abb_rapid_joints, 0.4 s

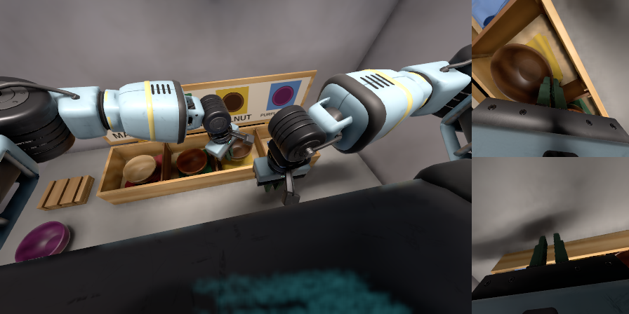R joints 115 41 -102 139 -92 81 -83, 302 -146 150, -1 0 -100, 0 100 0, 15. L joints 112 6 -109 88 92 -62 126, 467 -55 89, 6 -15 -99, -70 70 -15, 5. Torso joints 464. Base. Head -12 55. Camera 147 -14 551, 56 -11 -82, -20 -98 0
T_ROB_R: MoveAbsJ [115.4,41.4,-102.0,138.9,-92.5,81.5,-82.7], vmax, fine, tool0;
T_ROB_R: g_MoveTo 14.6;
T_ROB_L: MoveAbsJ [112.2,6.2,-109.2,88.0,91.6,-62.1,126.1], vmax, fine, tool0;
T_ROB_L: g_MoveTo 4.5;
Set_torso [464.2];
Set_base [0.0,0.0,0.0];
Set_head [-11.5,55.4];

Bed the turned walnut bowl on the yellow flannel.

T_ROB_R: MoveAbsJ [115.3,41.4,-102.0,138.9,-92.5,81.4,-82.8], vmax, fine, tool0;
T_ROB_L: MoveAbsJ [108.9,5.5,-110.6,86.1,88.9,-60.0,126.1], vmax, fine, tool0;
T_ROB_L: g_MoveTo 0.1;
